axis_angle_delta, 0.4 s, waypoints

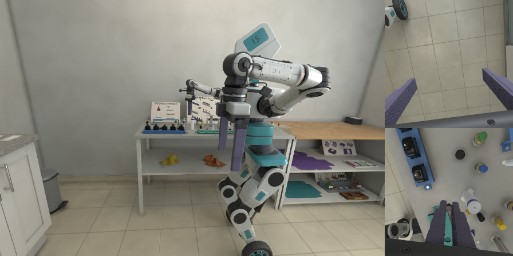R 414 -442 159, -1 1 -100, -40 -92 0, 11. L 386 600 244, 0 0 -100, 0 100 0, 128. Base. Camera 549 1080 469, -10 -96 -28, -99 10 4

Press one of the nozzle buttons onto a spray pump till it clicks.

right position: 9.2 4.1 0.0; rotation: -0.37 -0.93 0.07 0.6; gripper: 0.0
left position: 0.0 0.0 0.0; rotation: -0.97 -0.25 0.02 0.1
base: 0.0 0.0 0.0
